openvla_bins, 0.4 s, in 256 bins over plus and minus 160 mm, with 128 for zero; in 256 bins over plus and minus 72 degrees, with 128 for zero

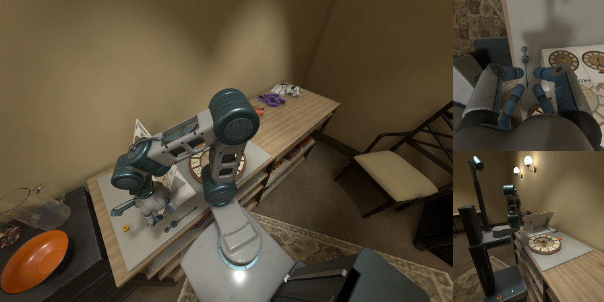R -244 224 577, -1 66 75, 13 -75 65, 32, tips 0 -26 157, 26 0 157, 0 25 157, -25 0 158. Base. Head -41 48. Camera 1566, 0 -67 -74

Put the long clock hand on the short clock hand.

131 173 171 128 133 133 52 128 128 128 128 128 128 128 128 128 128 128 128 128 128 128 128 128
